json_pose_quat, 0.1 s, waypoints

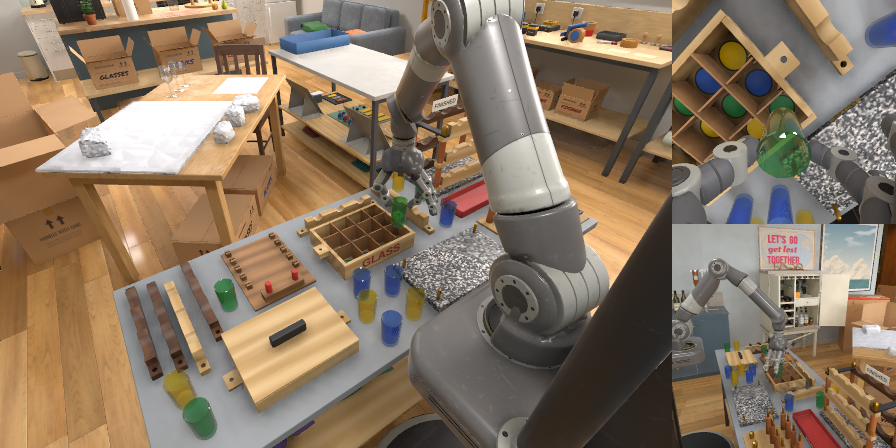R 559 -195 168, -1 -2 -100, -72 -69 2, 41, tips 0 -34 175, 30 97 175, 0 31 177, -30 95 176. Base. Camera -80 447 784, 66 -43 -62, -56 -82 -3
{"arm": {"position": [0.559, -0.195, 0.168], "rotation": [0.013, 0.919, -0.394, -0.001], "gripper": 0.041, "thumb": [0.000, -0.034, 0.175], "index": [0.030, 0.097, 0.175], "middle": [0.000, 0.031, 0.177], "ring": [-0.030, 0.095, 0.176]}, "base": [0.000, 0.000, 0.000]}

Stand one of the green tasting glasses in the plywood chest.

{"arm": {"position": [0.559, -0.195, 0.169], "rotation": [0.011, 0.921, -0.390, -0.004], "gripper": 0.027, "thumb": [0.000, -0.019, 0.172], "index": [0.030, 0.096, 0.176], "middle": [0.000, 0.011, 0.171], "ring": [-0.030, 0.095, 0.177]}}
